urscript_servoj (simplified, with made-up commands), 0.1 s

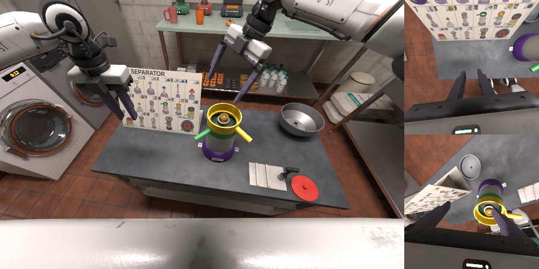R joints 100 24 -93 64 -64 84 -92, 564 -78 293, -5 35 -93, -75 -64 -20, 128. L joints 94 51 -85 101 -87 97 -132, 468 256 249, 1 0 -100, -3 -100 0, 35. Torso joints 350. Base. Camera 143 0 588, 58 0 -81, 0 -100 0
right: servoj([1.7499, 0.4143, -1.6241, 1.1186, -1.1232, 1.4652, -1.6038])
right: rq_move(0)
left: servoj([1.6354, 0.8958, -1.4878, 1.7635, -1.5148, 1.6907, -2.2988])
left: rq_move(184)
set_torso([0.350])
set_base([0.000, 0.000, 0.0000])

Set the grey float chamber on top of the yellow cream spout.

right: servoj([1.7357, 0.4254, -1.6178, 1.0952, -1.1123, 1.4196, -1.4939])
set_base([0.000, 0.000, 0.0003])
